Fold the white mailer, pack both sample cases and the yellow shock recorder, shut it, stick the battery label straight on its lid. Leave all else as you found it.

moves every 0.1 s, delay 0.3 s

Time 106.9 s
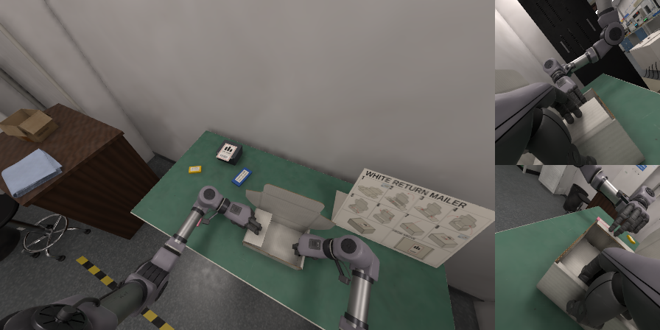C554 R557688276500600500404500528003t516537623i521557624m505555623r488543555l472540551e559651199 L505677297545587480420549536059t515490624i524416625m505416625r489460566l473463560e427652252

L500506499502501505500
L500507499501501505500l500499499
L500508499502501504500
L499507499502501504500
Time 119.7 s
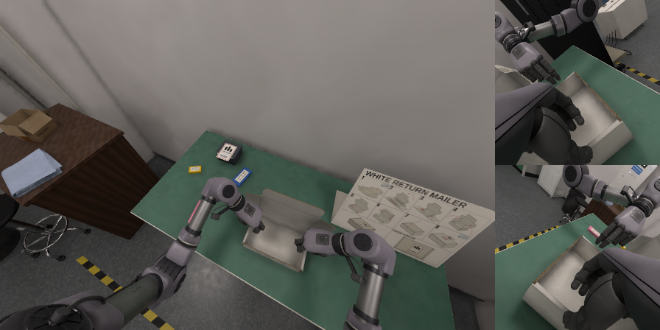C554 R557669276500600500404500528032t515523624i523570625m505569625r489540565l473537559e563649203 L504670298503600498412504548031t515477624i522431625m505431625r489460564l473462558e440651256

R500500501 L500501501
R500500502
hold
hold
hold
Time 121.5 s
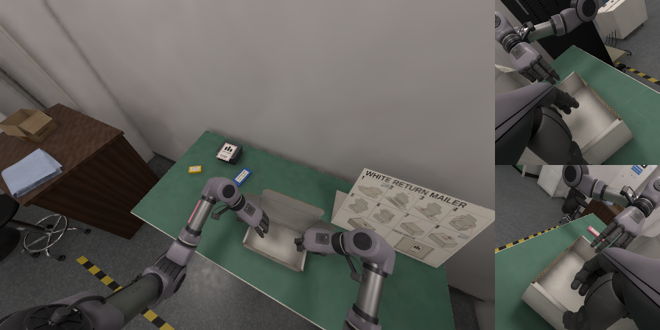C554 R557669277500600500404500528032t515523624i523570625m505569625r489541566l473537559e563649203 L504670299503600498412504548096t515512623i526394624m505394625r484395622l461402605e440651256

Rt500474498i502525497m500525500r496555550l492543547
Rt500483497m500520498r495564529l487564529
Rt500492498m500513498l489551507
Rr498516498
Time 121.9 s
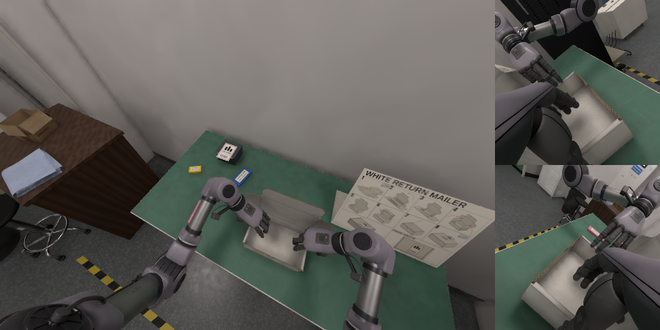C554 R557669277500600500404500528077t515500626i525595627m505590627r489549605l473538587e563649203 L504670299503600498412504548096t515512623i526394624m505394625r484394621l460398603e440651256

Ri500501500r499506499l498509496
Rl499505497
hold
hold
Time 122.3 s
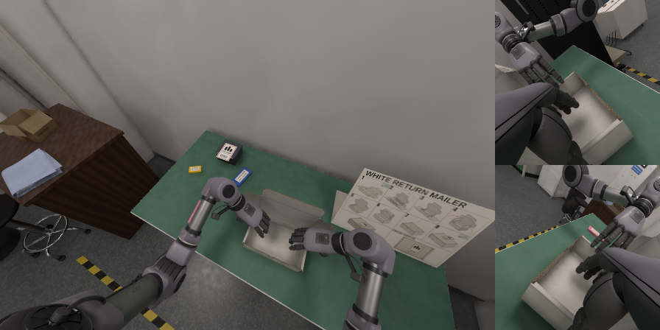C554 R557669277500600500404500528096t515488623i526605624m505606625r484603622l461598606e563649203 L504670299503600498412504548096t515512623i526394624m505394625r484394621l460398603e440651256

L480502507500498500500t500498501i499505501m500502500r500503500l500501501
L459503513500497501500t500495501i499508501m500506500r501506500l501504502
L447504517501496501500t500492501i499511501m500509500r501509500l501506503
L450504517501496501500t500492501i500505500m500510500r501510500l502507504
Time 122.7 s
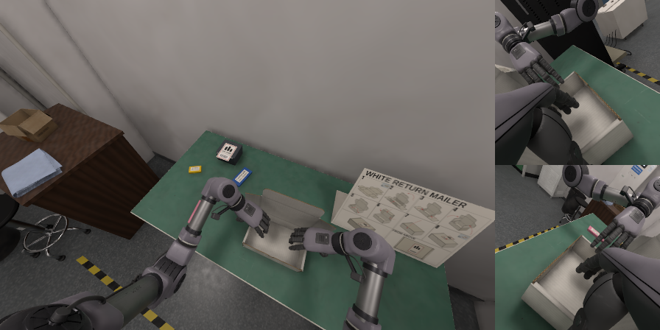C554 R557669277500600500404500528096t515488623i526606624m505606625r484606622l461599605e562649203 L504670299503600498412504548096t515512623i526395624m505394625r484394621l460398603e439651256

L452505516500496501500t500495501i500505500m500505500r501506500
L450505516500496501500m500505500r500505500l500502501
L450504516500495501500r500502500l500502501
L451504516500495501500
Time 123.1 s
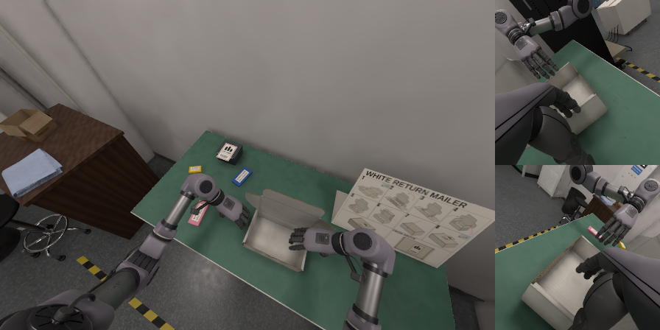C554 R557669277500600500404500528096t515488623i526606624m505606625r484606622l461599605e563649203 L483672306502600499410502543085t515505624i525405626m505404625r485404621l462404606e419648260

L452505516501496501500t499500499
L451505517501496501500t499498499
L450504517501496501500
L455504515500496501500t500497500
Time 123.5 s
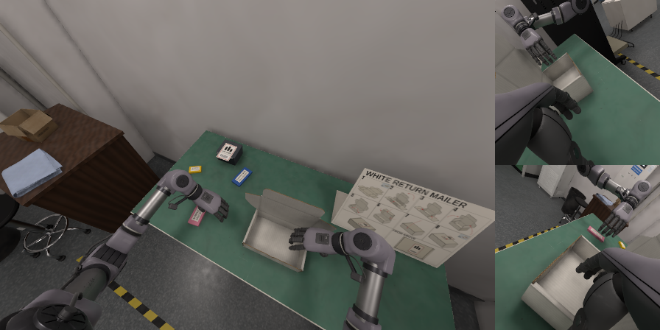C554 R557669277500600500404500528096t515488623i526606624m505606625r484606622l461599605e563649203 L462673313501600499407501536081t515503625i525408626m505407625r485407621l462408608e397638263

L472503509t500496501i500503500m500502500
L491501503t500499500i500501500m500501500
L500501500t500496500i500501500
Lt500500499i500498500m500499500
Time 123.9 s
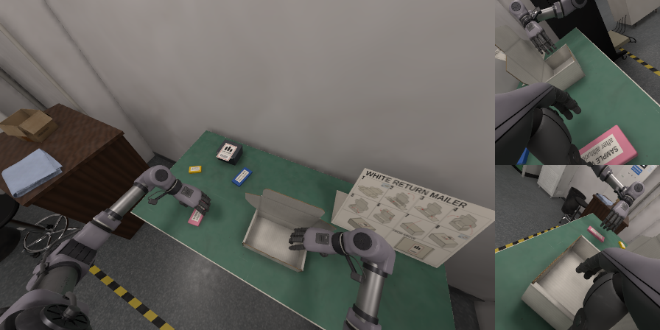C554 R557669277500600500404500528096t515488623i526606624m505606625r484606622l461599605e563649203 L442675319500600499405500531078t515500624i525408626m505407625r485407621l462408608e382626263

L500503500i500499500
L501516499t500502500i500499500
L502530499500501500500
L502534498
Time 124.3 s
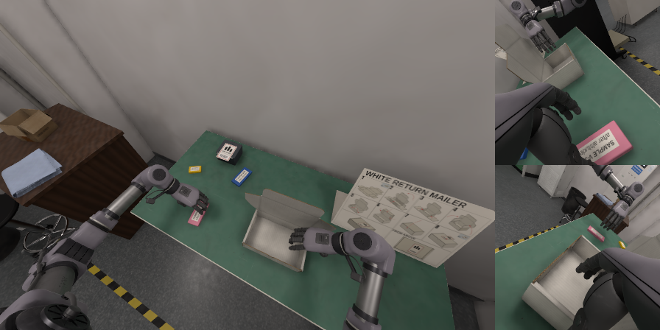C554 R557669277500600500404500528096t515488623i526606624m505606625r484606622l461599605e563649203 L441675320500600500405500531074t515497624i525408626m505408625r485407621l462408608e380624263

L501530499
L499525500
L499520501
L500512500
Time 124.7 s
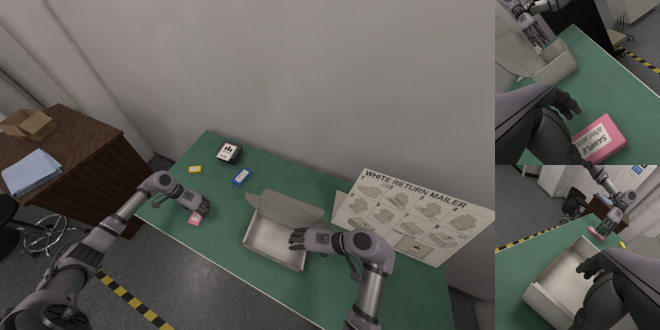C554 R557669277500600500404500528096t515488623i526606624m505606625r484606622l461599605e562649204 L441687319500600499405500532076t515499625i525408626m505408625r485407621l462408608e385630262

L501504500
hold
Lt500499500i500501500m500502500r500502500l500502501
Lt500496500i500504500m500505500r500505500l501504501
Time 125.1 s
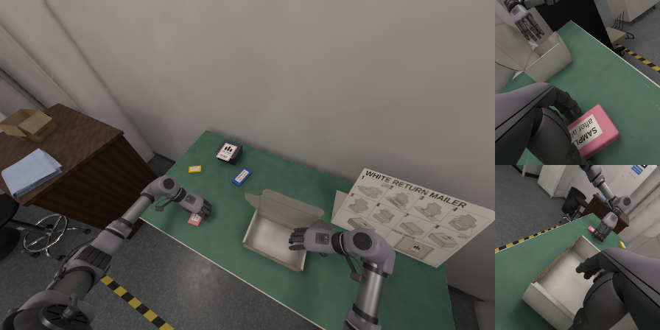C554 R557669277500600500404500528096t515488623i526606624m505606625r484606622l461599605e562649203 L441694319500600499405500532076t515499625i525408626m505408625r485407621l462408608e389633260

Lr500505500l501504501
Lt500496500i500504500m500505500r500505500l501504501
Lt500496500i500504500m500505500r500505500l501505500
Lt500496500i500504500m500505500r500505500l501505500
Lt500496500i500505500m500505500r500505500l501504500
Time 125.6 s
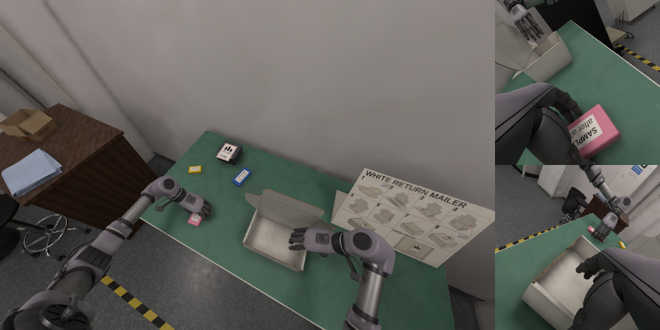C554 R557669277500600500404500528096t515488623i526606624m505606625r484606622l461600604e563649203 L442694319500600500405500532070t515496625i524411626m505411625r485411621l463412609e389633260

Lt500496500i500505500m500505500r500505500l501505500
Lt500496500i500505500m500505500r500505500l501505500
Lt500496500i500505500m500505500r500505500l501504500
Lt500501500i500505500m500501500r500505500l501505500
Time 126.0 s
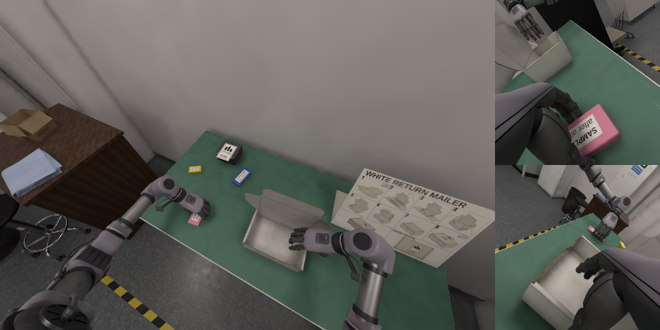C554 R557669277500600500404500528096t515488623i526606624m505606625r484606622l461600604e563649203 L442694319500600500405500532060t515492625i524416626m505417625r486417621l465418609e389633260

Li500505500r500501500l501505500
Lt500496500i500501500m500501500l501503500
Lt500488499i500502499m500503499
Lt501482498i500504499m500504499r500502500
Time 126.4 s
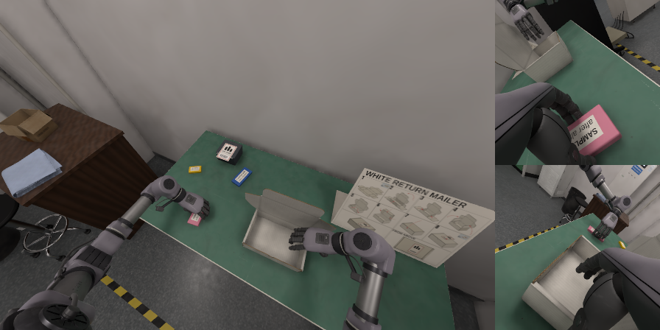C554 R557669277500600500404500528096t515488623i526606624m505606625r484606622l461600604e563649203 L442694319500600500405500532054t515490625i523421626m505421626r486422622l466423609e389633260

Li500506499m500504499r500502500
Li499509499m500506499l500502500
Lm500507499
hold
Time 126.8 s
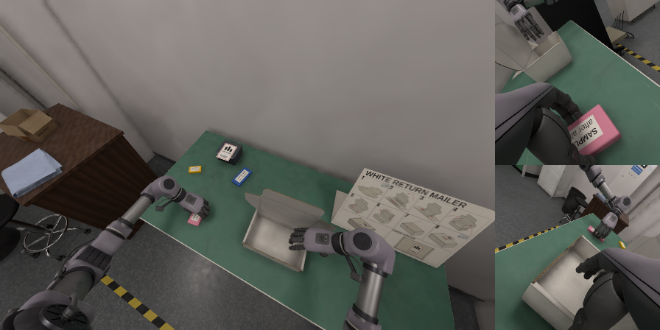C554 R557669277500600500404500528096t515488623i526606624m505606625r484606622l461600604e563649203 L441694319500600500405500532052t515488624i523421625m505421625r486422622l466426609e389633260

Lm500506499
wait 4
L499499501
hold
hold
hold
L506482499
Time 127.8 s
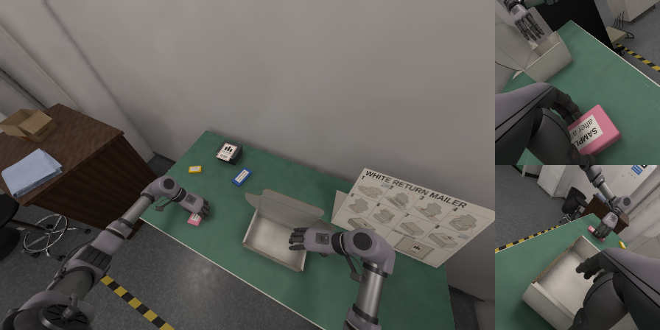C554 R557669277500600500404500528096t515488623i526606624m505606625r484606622l461601604e563649203 L441694319500600500405500532051t515488624i523422625m505422625r486422622l467428609e389633260

L513466498
L524465496500501500500
R500500500 L535476493
L545482490500501500500
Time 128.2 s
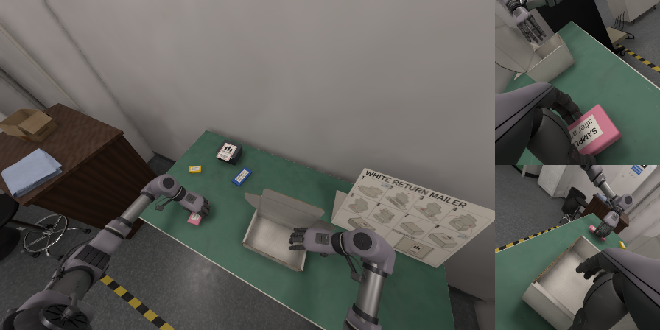C554 R557669277500600500404500528096t515488623i526606624m505606625r484606622l461601604e562649204 L443689319500600500405500532051t515488624i523422625m505422625r486422622l467428609e388633261

L548484488500501500500
L548485485500502500500
L547486483
L546487482499501499500
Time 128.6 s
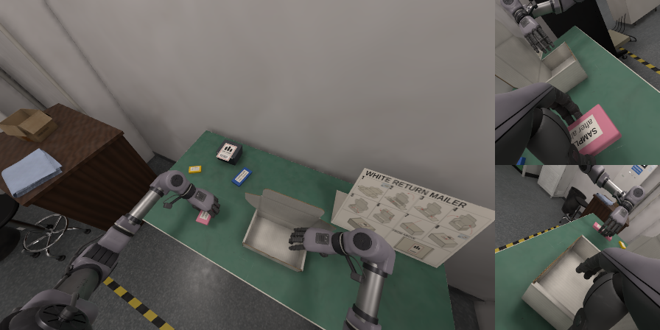C554 R557669277500600500404500528096t515488623i526606624m505606625r484606622l461601604e562649203 L458679316499600500406499533051t515488624i523422625m505422625r486422622l467428609e392635262

L546488481499501499500
L546489481500502500500
L547490480
L547491481500501499500
